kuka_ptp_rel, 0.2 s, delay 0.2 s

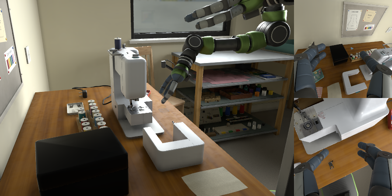R joints 3 -14 102 38 -60 77, 492 -202 103, 48 -16 -86, -22 -97 6, 73, tips 0 -45 144, 12 45 145, -12 45 145. L joints 16 -15 137 64 -78 51, 520 190 420, 93 -13 -34, -14 -99 0, 86, tips 0 52 146, 12 -51 146, -12 -51 146. Torso joints 728. Base. Camera 721 726 433, -16 -93 -34, -99 17 0

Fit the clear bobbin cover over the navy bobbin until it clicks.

R: PTP_REL {A1 2.58, A2 1.15, A3 -1.98, A4 -3.39, A5 1.94, A6 15.17}
R: GRIP(52.7)
R: SET_thumb({thumb_x 0.0, thumb_y 1.2, thumb_z 0.2})
R: SET_index({index_x 0.0, index_y -1.8, index_z -1.5})
R: SET_middle({middle_x 0.0, middle_y -2.3, middle_z -1.5})
L: GRIP(85.9)
